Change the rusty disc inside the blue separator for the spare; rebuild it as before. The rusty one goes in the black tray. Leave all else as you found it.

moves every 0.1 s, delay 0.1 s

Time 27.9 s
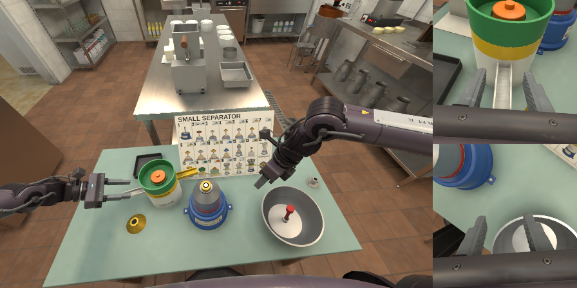C549 R533628321477597501572516568048e612544290 L420649324582550529534500406048e371559243

R454481494498509493500e450476539
R454481494498509493500e443471534
R455483494498508493500e438467526
R454484494499508493500e437473520
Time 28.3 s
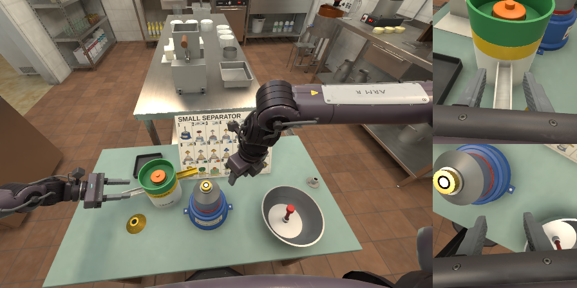C549 R513620318489599501581509558048e588532305 L420649324582550529534500406048e372559242

R457487494499508493500e439475512
R463491495499506494500e445481506
R475497496500504496500e461492504
R486503497500503498500e477500503
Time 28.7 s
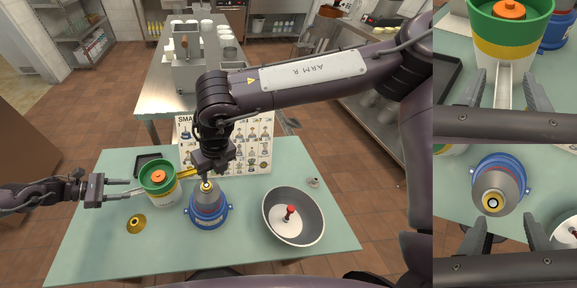C549 R497615317498600500587501550048e569524308 L420649324582549529534500406048e372559242

R495503498
hold
hold
hold
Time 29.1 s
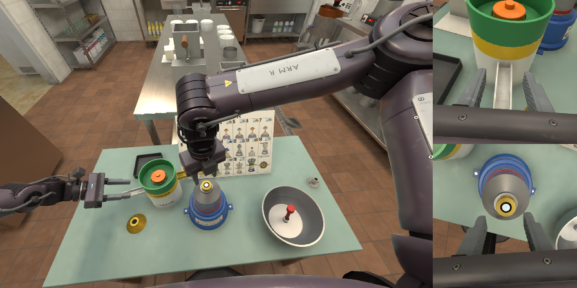C549 R493616316501600500588500547048e563524308 L421649324582550529534500406048e372559242

hold
hold
R502500500
R503500500
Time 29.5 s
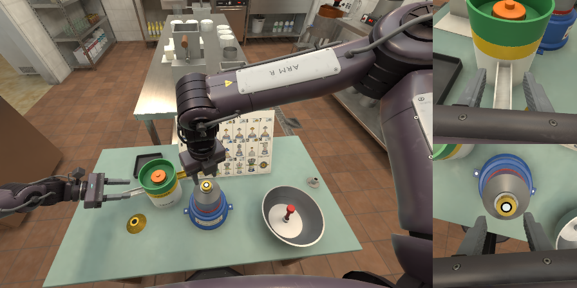C549 R493616316500600500588500547048e563524308 L420649324582550530534500406048e372559242

hold
hold
hold
R501504499
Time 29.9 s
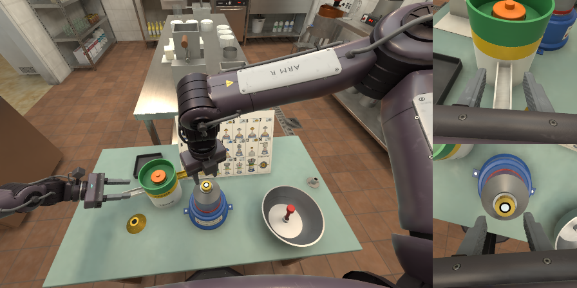C549 R493616316500600500588500547048e563524308 L420649324582550529534500406048e372559242

R502510499
R502517499
R502522499500501500500
R502522499
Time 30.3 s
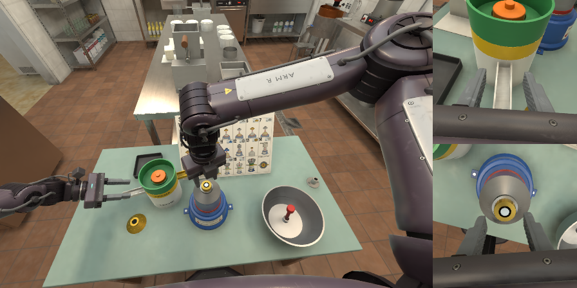C549 R493622317500600500588500547048e563526310 L420649324582550529534500406048e372559242

R501519499
R501513499
R501507499
R501503499
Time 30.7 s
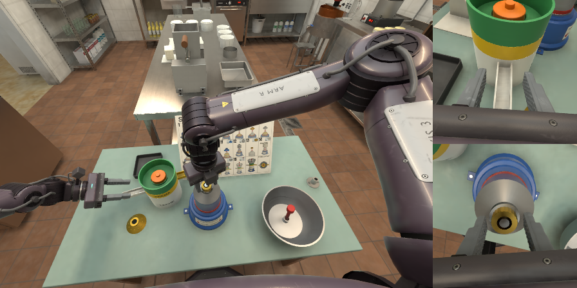C549 R493630316500600500589500546048e561532311 L420649324582550529534500406048e372559242

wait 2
R501499499500500500460
R501499499500500500460
R501499499500500501460
hold
R501500499500500500460
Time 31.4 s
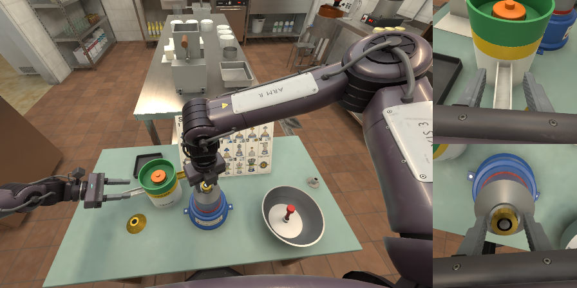C549 R493630317500600500589500546044e562532311 L420649324582549530534500406048e372559242

R502500499500500500469
hold
hold
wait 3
R502500499500491500500
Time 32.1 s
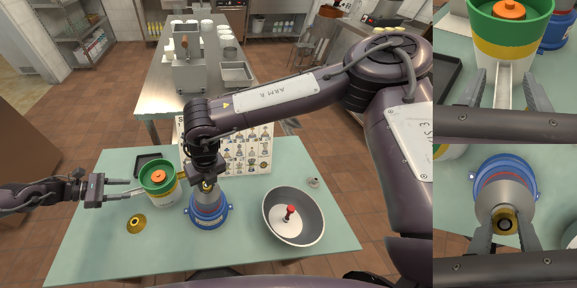C549 R493630316500600500589500546031e562532311 L421649324582550529534500406048e372559242

R502500499501480500500e494493498
R502500499501463500500
R501499499500449500500
R501499499500443499500e490485495
